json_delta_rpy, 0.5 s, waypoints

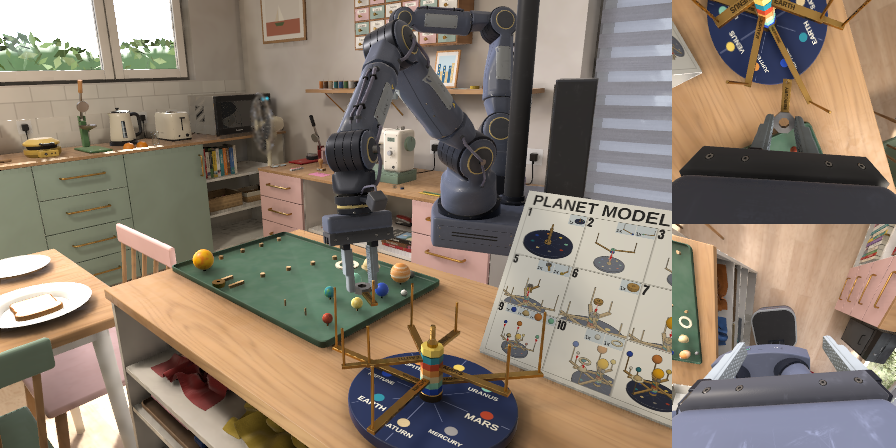R 354 -131 1247, 0 0 -100, 0 -100 0, 110. L 113 707 973, -14 14 -98, 73 69 0, 29. Base. Camera -215 1416 1317, 45 -85 -29, -89 -46 -3

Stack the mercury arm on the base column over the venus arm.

{"right": {"position": {"x": -0.8, "y": 0.2, "z": 0.2}, "rotation": {"roll": 0.0, "pitch": -0.1, "yaw": 0.0}}, "left": {"position": {"x": -153.0, "y": 94.6, "z": 41.3}, "rotation": {"roll": 0.6, "pitch": 0.0, "yaw": -10.8}, "grip": 0.00}, "base": {"forward": -0.1, "left": -0.1, "turn_left": 0.0}}
